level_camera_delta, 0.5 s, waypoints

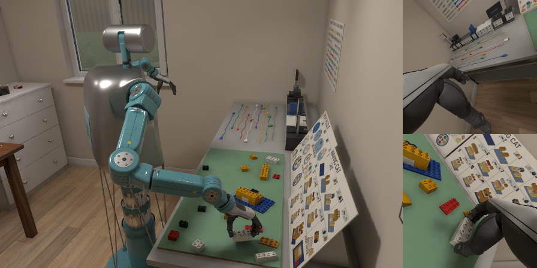R 117 727 842, 0 100 -1, 100 0 8, 58, tips 15 8 124, 24 81 125, 6 81 125. L -239 505 1859, 0 100 0, -90 0 -43, 96, tips 15 12 123, 21 -106 124, 4 -106 125. Base. Camera 781, -1 39 92, 100 3 0

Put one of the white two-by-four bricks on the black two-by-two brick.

R558479572500528499485t502529496i499484498m500485497 L500500500 B500500500
